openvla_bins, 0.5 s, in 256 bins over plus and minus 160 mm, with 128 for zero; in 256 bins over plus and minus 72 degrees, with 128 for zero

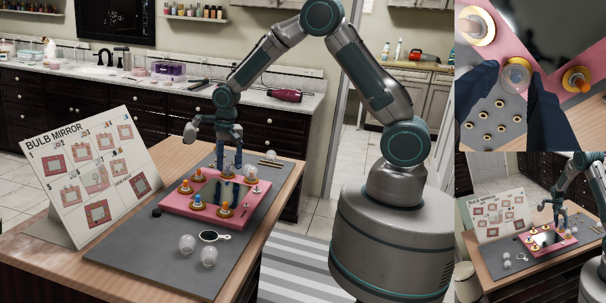R -19 52 1329, -7 93 37, -97 2 -24, 47. Base. Camera 609, 6 -93 -37

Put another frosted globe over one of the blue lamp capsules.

126 124 126 128 128 128 153 128 128 128
